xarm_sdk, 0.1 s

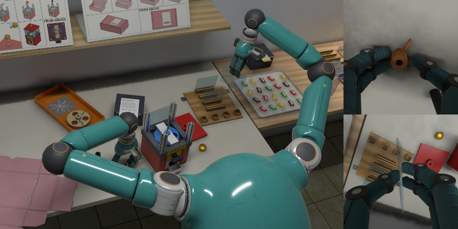R 535 -228 293, -3 6 -100, -52 85 7, 0, tips 0 -8 145, 12 7 146, -12 7 146. L 417 250 23, 0 0 -100, -26 97 0, 33, tips 0 25 145, 12 -24 147, -12 -25 147. Base. Camera -531 587 1318, 63 -33 -70, -36 -93 12
right.set_servo_cartesian([534.7, -228.1, 292.9, 176.1, 0.1, -148.8])
right.set_gripper_position(0)
right.move_thumb(0.0, -7.6, 145.2)
right.move_index(11.5, 7.3, 146.3)
right.move_middle(-11.5, 6.8, 146.3)
left.set_servo_cartesian([417.2, 249.7, 23.4, -179.9, 0.1, -165.0])
left.set_gripper_position(221)
left.move_thumb(0.0, 25.4, 145.5)
left.move_index(11.5, -24.3, 146.5)
left.move_middle(-11.5, -24.7, 146.7)
base.move(0.0, 0.0, 0.0)

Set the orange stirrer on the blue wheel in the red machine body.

right.set_servo_cartesian([534.6, -228.0, 293.3, 176.1, 0.1, -148.8])
right.move_thumb(0.0, 7.4, 138.1)
right.move_index(11.5, -4.1, 140.9)
right.move_middle(-11.5, -7.0, 139.5)
left.set_gripper_position(157)
left.move_thumb(0.0, 21.0, 145.5)
left.move_index(11.5, -19.8, 146.5)
left.move_middle(-11.5, -20.2, 146.7)
base.move(0.0, 0.2, 0.0)
